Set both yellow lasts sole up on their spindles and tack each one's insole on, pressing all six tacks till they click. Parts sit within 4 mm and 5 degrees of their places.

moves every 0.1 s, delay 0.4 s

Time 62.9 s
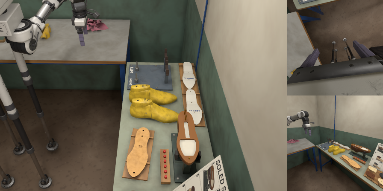C543 R426685561499600500503500400110e380653633

hold
B500499500
B499495500
B498489500
B497482500
B497477500
B496472500
B495468500
B494464500
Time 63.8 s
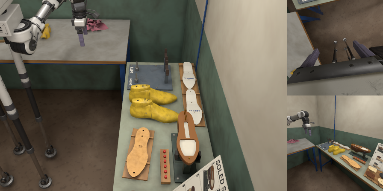C543 R425685559499600500503500400110e380653632

B494461499
B493459499
B493457500
B493456500
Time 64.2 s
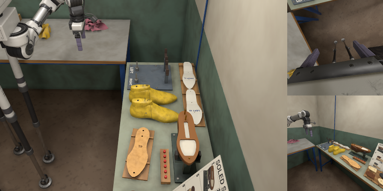C543 R424685548499600500503500400110e379653621

B493455500
B493455500
B493457500
B494459499
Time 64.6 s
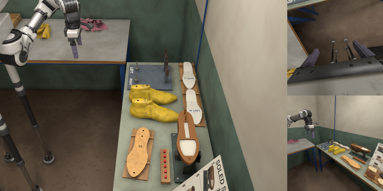C543 R422685531499600500503500400110e376653604

B494462499
B495465500
B495469500
B496474500
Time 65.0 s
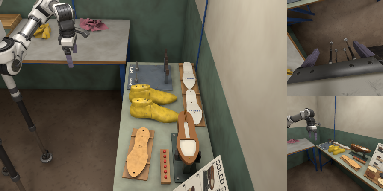C543 R419685512499600500503500400110e374653585

B496479500
B497484500
B498489500
hold
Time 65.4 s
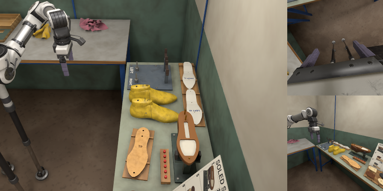C543 R417685497499600500503500400110e372653570

hold
hold
hold
hold
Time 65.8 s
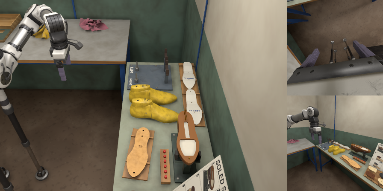C543 R416685490499600500503500400110e371653563

hold
R499500499
R497498495499500500500
R494495489497500501500e507503498
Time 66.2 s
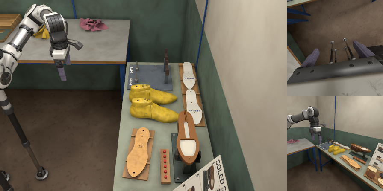C543 R416685490499600500503500400110e371653563

R490493483496500502500e512506498
R485491478494500503500e516508496
R480488474493500503500e518509495
R474485471492500504500e522512493
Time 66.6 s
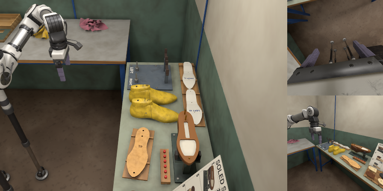C543 R416685489499600499503499400110e371653563

R468483470492501506500e525512491
R463480471492501508500e529514488
R457478473492502509500e531516486
R451477478492502511500e534520483
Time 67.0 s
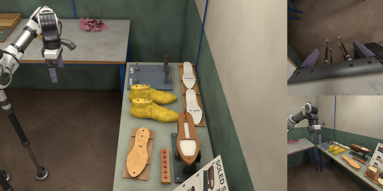C543 R409680479496599491503491400110e377656561

R446476486494503513500e536521480
R443476495495504514500e537522475
R442478505497505514500e537524472
R444480517500506515500e537525467
